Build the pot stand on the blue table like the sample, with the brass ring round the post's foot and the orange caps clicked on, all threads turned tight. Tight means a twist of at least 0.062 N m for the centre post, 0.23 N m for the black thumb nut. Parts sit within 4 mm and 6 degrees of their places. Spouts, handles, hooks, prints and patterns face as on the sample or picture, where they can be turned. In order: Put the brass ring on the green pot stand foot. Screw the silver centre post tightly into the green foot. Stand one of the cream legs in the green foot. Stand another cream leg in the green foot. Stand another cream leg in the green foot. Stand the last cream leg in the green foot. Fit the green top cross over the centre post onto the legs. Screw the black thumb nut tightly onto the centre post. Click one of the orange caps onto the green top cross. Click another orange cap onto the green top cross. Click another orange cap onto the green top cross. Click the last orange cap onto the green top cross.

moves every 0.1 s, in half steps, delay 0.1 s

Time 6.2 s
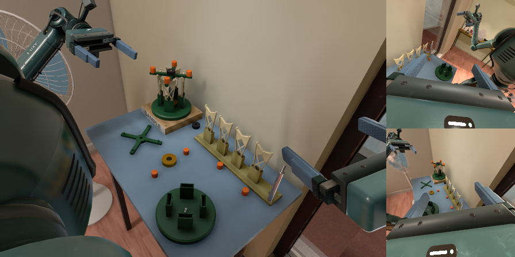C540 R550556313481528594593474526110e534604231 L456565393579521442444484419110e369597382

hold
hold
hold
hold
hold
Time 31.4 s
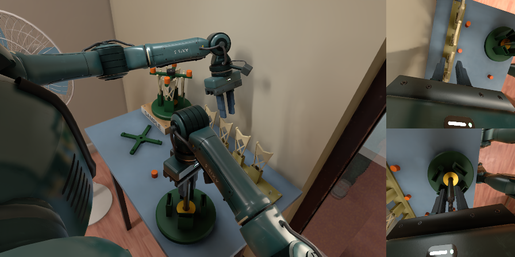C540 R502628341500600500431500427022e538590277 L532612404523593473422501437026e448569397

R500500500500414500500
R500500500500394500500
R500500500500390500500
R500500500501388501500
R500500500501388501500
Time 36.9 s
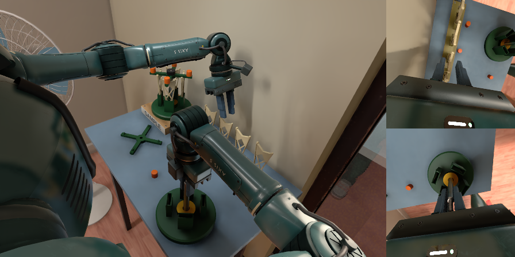C540 R502629341501600500543500410015e543581278 L532612404523593473422501437026e448569397

R499508501500612503500
R499508501500612503500
R499508501500612503500
R499510501500604503500
R499510501501566501500
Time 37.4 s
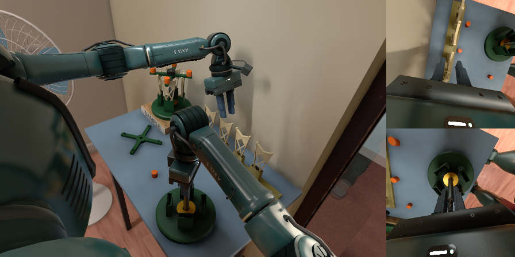C540 R502629341501600499446500416015e539589278 L532612404523593473422501437026e448569397

hold
R499510501501504501500
hold
hold
R499504501
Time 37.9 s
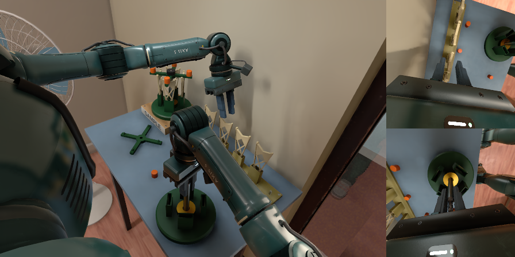C540 R502629341501600499430500428015e538590278 L532612404523593473422501437026e448569397

R499500501501498501510
R499498501501498501507
hold
hold
R500500500500492500500
R500500500500454500500
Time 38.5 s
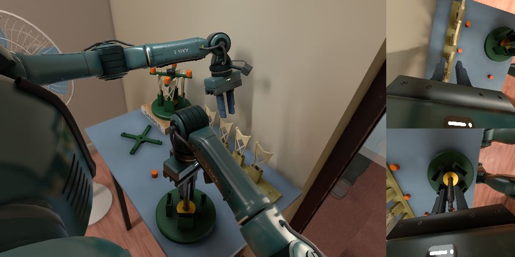C540 R501629341500600500432500426022e538589278 L532612404523593473422501437026e448569397

R500500500500414500500
R503500500500394500500
R500500500500390500500
R500500500501388501500
R500500500501388501500
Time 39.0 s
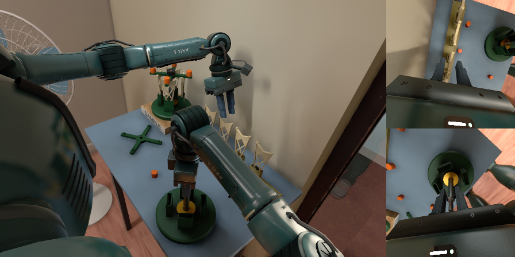C540 R502629341500600500506500400022e542582278 L532612404523593473422501437026e448569397

R500500500500390500500
R500500500500390500500
R500500500500388500500
R500500500500388500500
R500500500500388500500
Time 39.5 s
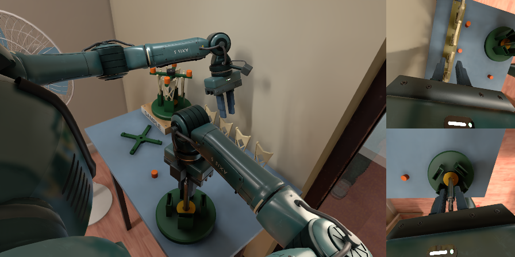C540 R502629341500600500588500452022e545576280 L532612404523593473422501437026e448569397

R500500500501388501500
R500500500501390501500
R500500500500390500500
R500500500500388500500
R500500500500388500500
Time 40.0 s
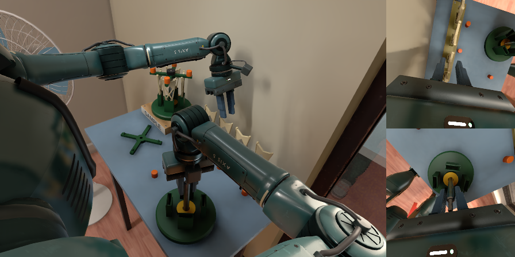C540 R502629341500600499587500549022e546570281 L532612404523593473422501437026e448569397

R500500500501390501500
R499500499501390501500
R500500500501388501500
R500500500500388500500
R500500500500388500500
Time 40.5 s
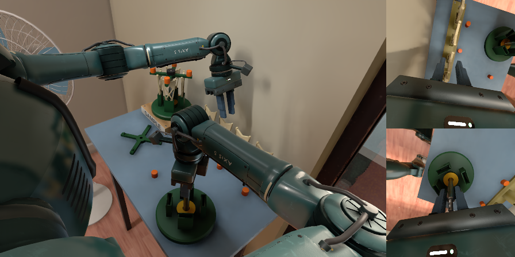C540 R502629341500600500504500600022e547565281 L532612404523593473422501437026e448569397

R500500500500388500500
R500500500500390500500
R500500500501390501500
R500500500501388501500
R500500500500396500500
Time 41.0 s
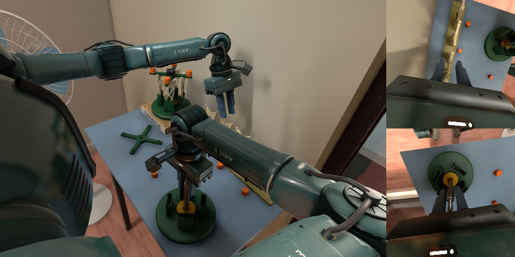C540 R502629341500600500417500556022e547561282 L532612404523593473422501437026e448569397

R499500501500434500500
R500500500500474500500
hold
R500500500500500500487
R500500500
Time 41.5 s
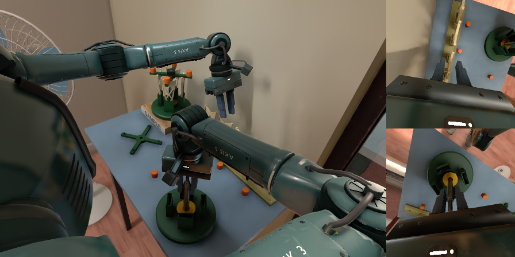C540 R502629341500600500402500519022e547560283 L532612404523593473422501437026e448569397

hold
hold
R500502500500504500500
R500506500500516500500
R500510500500536500500
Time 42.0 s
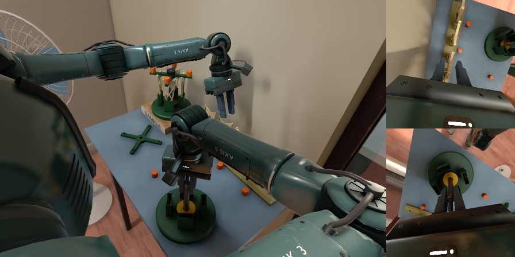C540 R502629341500600500402500521015e547560283 L532612404523593473422501437026e448569397

R500512500500564500500
R500512500500590500500
R500512500500602500500
R500512500500606500500
R500512500500606500500
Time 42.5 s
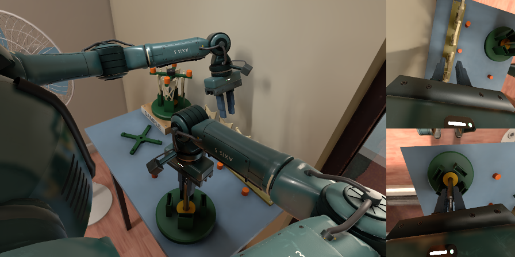C540 R502629341500600500439500579015e547564282 L532612404523593473422501437026e448569397

R500512500500606500500
R500512500500606500500
R500512500499606501500
R500512500499606501500
R500512500499606501500
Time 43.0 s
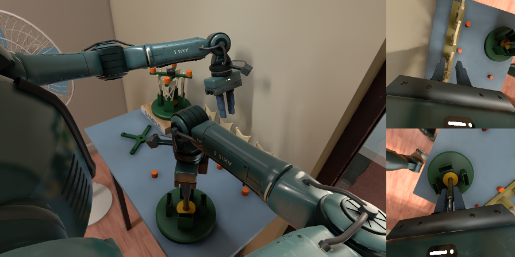C540 R502629341500600500529500596015e547568281 L532612404523593473422501437026e448569397

R500510500499606501500
R500510500499602501500
R500510500499590501500
R500510500499574501500
R500510500499558501500
